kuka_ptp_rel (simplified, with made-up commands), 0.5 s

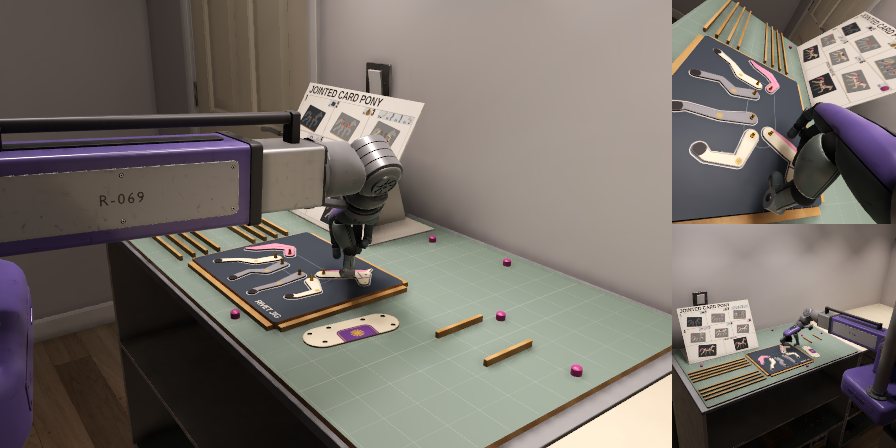R joints -11 86 74 37 -73 -71, 600 222 49, -4 3 -100, 26 97 2, 30, tips 15 14 108, 15 82 109, 7 36 86, -8 32 78, -18 32 70. Torso joints 697. Base. Camera 206 -639 452, 39 86 -33, 91 -41 0

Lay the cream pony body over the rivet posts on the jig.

PTP_REL {A1 9.83, A2 -0.04, A3 -19.2, A4 -0.62, A5 -12.12, A6 -19.41}
GRIP(31.5)
